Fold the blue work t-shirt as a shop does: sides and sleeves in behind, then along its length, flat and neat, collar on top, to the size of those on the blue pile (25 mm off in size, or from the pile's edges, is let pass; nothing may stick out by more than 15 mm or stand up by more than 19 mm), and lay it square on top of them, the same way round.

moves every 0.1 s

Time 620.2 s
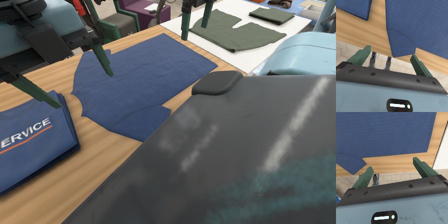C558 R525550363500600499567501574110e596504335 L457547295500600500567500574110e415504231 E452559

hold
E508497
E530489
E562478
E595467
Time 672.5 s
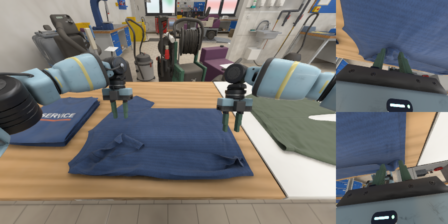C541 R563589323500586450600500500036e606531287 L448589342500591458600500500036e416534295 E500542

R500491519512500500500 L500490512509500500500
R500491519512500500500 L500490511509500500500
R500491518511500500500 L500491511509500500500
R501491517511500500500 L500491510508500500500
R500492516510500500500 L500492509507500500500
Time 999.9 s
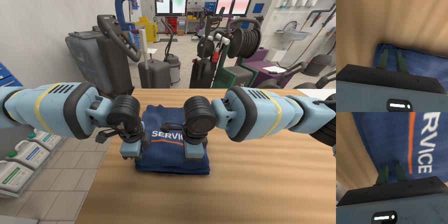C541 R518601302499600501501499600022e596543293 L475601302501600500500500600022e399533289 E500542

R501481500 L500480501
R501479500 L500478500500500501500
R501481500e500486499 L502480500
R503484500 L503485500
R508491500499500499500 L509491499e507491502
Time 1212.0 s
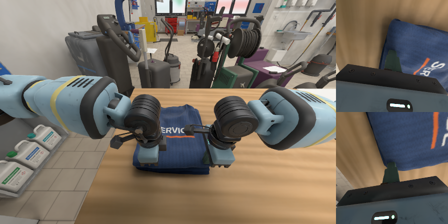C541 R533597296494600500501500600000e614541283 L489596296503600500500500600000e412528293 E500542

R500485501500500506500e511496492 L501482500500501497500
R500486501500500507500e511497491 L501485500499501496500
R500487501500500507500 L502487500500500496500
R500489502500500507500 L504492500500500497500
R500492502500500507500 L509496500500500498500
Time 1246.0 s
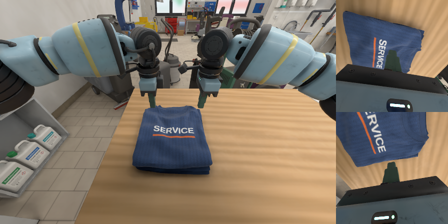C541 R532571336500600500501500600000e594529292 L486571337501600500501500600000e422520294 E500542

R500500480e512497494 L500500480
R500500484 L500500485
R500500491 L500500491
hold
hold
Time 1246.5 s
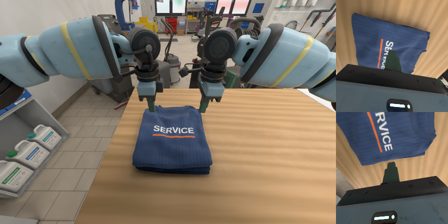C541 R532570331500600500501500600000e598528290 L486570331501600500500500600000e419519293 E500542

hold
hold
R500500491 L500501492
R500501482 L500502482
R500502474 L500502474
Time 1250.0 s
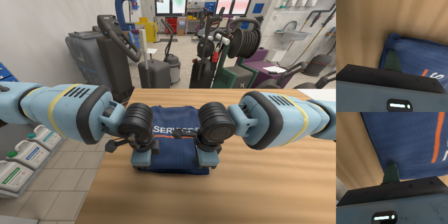C541 R527602297500600501501499600000e605543289 L483603296500600501501499600000e408531293 E500542

hold
hold
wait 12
R500497500 L499495501
R500488500 L500484501
R501483500 L500477502499500500500
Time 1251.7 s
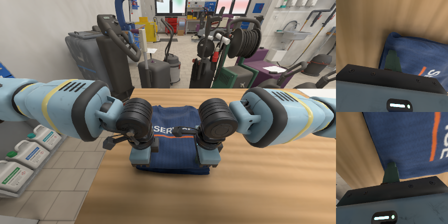C541 R527599297500600500501500600000e605541289 L483599296500600500501500600000e407529292 E500542

R501481500499500500500 L500473504
R500481500 L501476505
R500482501 L502480507499501500500
R501485501e499489499 L503488510
R503489501e501491498 L504496515
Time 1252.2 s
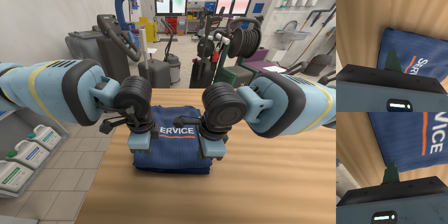C541 R528590297500600500500500600000e605536288 L484589301500600499501501600000e407524291 E500542

R508494501e505496496 L506500523
R512498502e511499494 L508501531e512501505
R515502501499500500500 L509501535
R514504502 L509499536
R509513500 L507503530
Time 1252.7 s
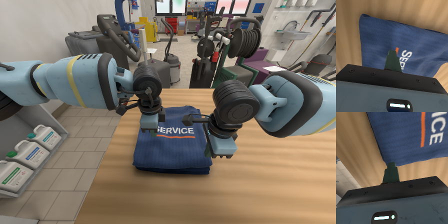C541 R534590298500600499501501600000e610536285 L488589318500600499501501600000e414526293 E500542

R503519500 L506505524
R501521500 L504514516
R500518500 L503523509
R500516500 L501525504
R500515500 L500523501
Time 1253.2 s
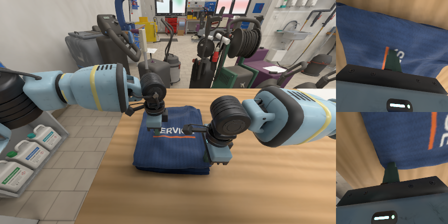C541 R535600298500600499501501600000e611541285 L490598324500600499501501600000e419531296 E500542

R500513500 L500520499
R500512499 L500518499
R500509499 L500512500
hold
hold
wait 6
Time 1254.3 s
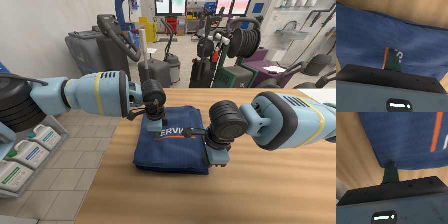C541 R535603298500600500501500600000e611543285 L490602324500600500501500600000e419534297 E500542

R500495500 L499497500
R500485500e497488501 L499488500e500491498
R499480500 L500483500499499500500e500487499
R498477500 L500480500
R497477500 L499479501
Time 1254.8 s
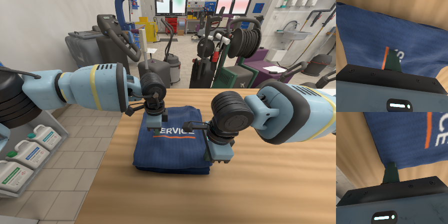C541 R534595297500600499501501600000e611538285 L490596324500600499501501600000e419530296 E500542

R496480500 L498481502
R494488500500500499500 L498486502
R491494500 L497491503
R483498500 L491496507
R474499500 L484499512
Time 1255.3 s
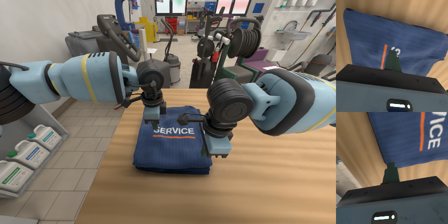C541 R529588297501600499501501600000e606535288 L488589326500600499501501600000e417527295 E500542

R470500500 L481500515
R472502500 L482502515
R480508500e482500508 L488509510
R488515500 L494517505
R494520500 L499520502
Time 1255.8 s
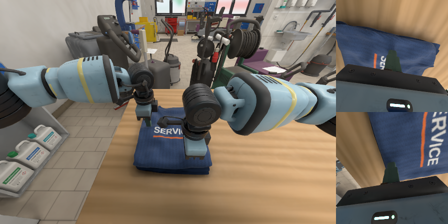C541 R517593298501600499501501600000e594537294 L480594332500600499501501600000e413531294 E500542

R498523499 L499522500
R500520500 L500518500
R501519500 L500517499
R501516500 L501514500
R500514499 L500513500
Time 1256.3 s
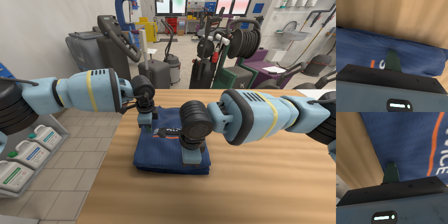C541 R517603298501600499501501600000e594543294 L480603332500600499501501600000e414536295 E500542

R500510500 L500510500
L499507500500500501500
R501506500 L500507500
L500507500
hold
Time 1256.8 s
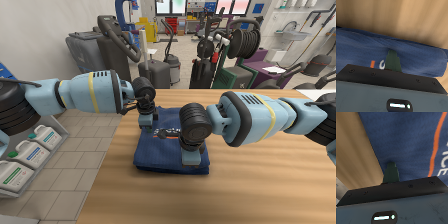C541 R517604298501600500501500600000e594544294 L480604333500600500500500600000e414536296 E500542

hold
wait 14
R501496500 L499500500
R501485500 L499494500
R500476500 L500488500
R500470500500500501500 L500482500
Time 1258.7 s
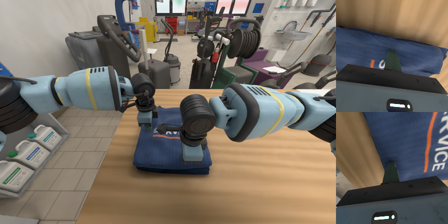C541 R517596298501600499501501600000e594541294 L480599332499600499500501600000e414534295 E500542

R502470501 L500477500
R503472504 L500476500
R506473511 L501475500
R511474518e508484495 L502474500
R516477524 L505475501
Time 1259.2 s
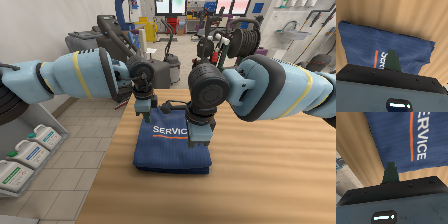C541 R520581303500600499501501600000e597533292 L481586332500600499501501600000e414528294 E500542

R519480529 L507476501
R520484532 L508478501
R521488533 L508480501
R519491531 L507483501
R516494526 L506486500500500499500
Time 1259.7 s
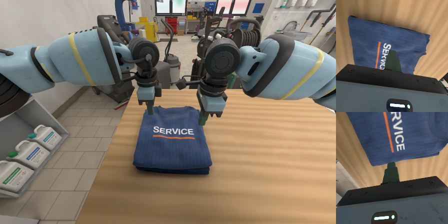C541 R531574320500600499501501600000e601531290 L485575333499600499501501600000e418523294 E500542

R509497516 L504492500
hold
hold
hold
R500500490 L500500489e494495497
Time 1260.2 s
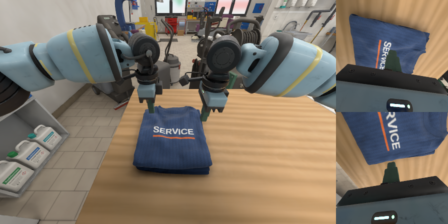C541 R532574322500600499501501600000e601531289 L485574332500600499500501600000e419522294 E500542

R500500480 L500500479
R500500474 L500500474
R500501474e508498495 L500501474
R500500476e508497495 L500500474
R500500476e506498496 L500500475
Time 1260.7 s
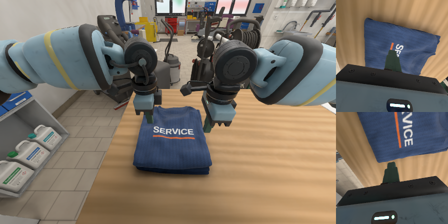C541 R532574309500600500501500600000e606530287 L485574318500600500500500600000e413520292 E500542

R500500476e505497496 L500500474500500500500
R499500477 L500500476
R500500486 L500500485
hold
R500501500
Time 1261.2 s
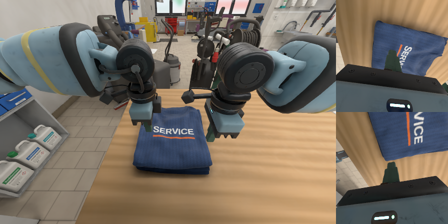C541 R532573302500600499501501600000e608529286 L485573310500600500500500600000e410519290 E500542

hold
R500500499500500500540 L499500499500500500540
R504497498500500500540 L495498497500500500540
R509495497500500500540 L491495495500500500540
R512493496500499500540 L488493492500500500540
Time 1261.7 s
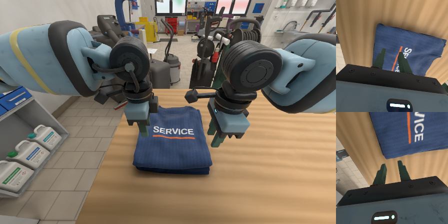C541 R535572300500600499501501600039e609529284 L483572309500600500500500600042e408518289 E500542

R514493495500499500540 L486492490500500500540
R516492495500500500540 L483492490500500500540e483493490
R517491494500500500540 L482491489500500500540
R518490494500500500535 L481490488500500500532
R519490494 L480490488
